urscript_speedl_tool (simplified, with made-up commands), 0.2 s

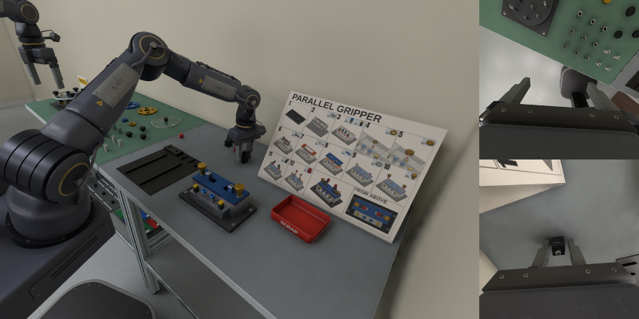R 32 472 769, -1 100 0, -79 0 -61, 35. L -689 264 905, 0 100 0, 94 0 -35, 110. Base. Camera 494, 2 53 85, 100 -4 0

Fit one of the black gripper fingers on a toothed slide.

right: speedl(in_tool([0.000, 0.000, 0.000, 0.00, 0.00, 0.00]), a=5)
right: rq_move(255)
left: speedl(in_tool([0.000, 0.000, 0.000, 0.00, 0.00, 0.00]), a=5)
left: rq_move(0)
set_base([0.000, 0.000, 0.00])
